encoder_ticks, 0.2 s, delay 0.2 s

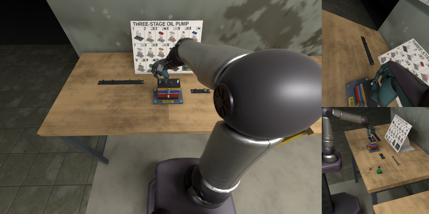R joints -36 11 -28 104 41 42 -61, 502 170 133, 0 1 -100, 69 72 1, 3, tips 18 33 106, 18 59 108, 6 43 67, -10 42 60, -21 40 54. Torso joints 569. Camera 14 156 593, 57 1 -82, 2 -100 0
1637,2172,1731,3226,2514,2529,1353,3,18,33,106,18,59,108,6,43,67,-10,42,60,-21,40,54,569

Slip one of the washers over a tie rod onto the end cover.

1644,2181,1737,3237,2533,2515,1330,1,18,35,105,18,57,107,6,43,68,-10,42,60,-21,40,54,569
